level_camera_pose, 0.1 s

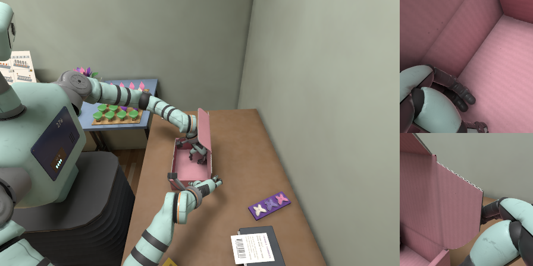R 7 592 384, -10 70 70, 98 -6 20, 81, tips 13 -10 103, 18 89 104, 4 90 105. L -30 706 571, -34 94 0, -92 -33 21, 25, tips 13 -20 105, 18 -57 104, 3 -57 104. Base. Camera 725, -1 68 73, 100 1 0
R502648346490570570598494520081t500500500i500500500m500500500 L492677393466594500408467521025t500500500i500500500m500500500 B500500500

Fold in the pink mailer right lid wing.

R502649346490571570598494520081i500501500 L492678393465594501408466521026i500498501m500498501
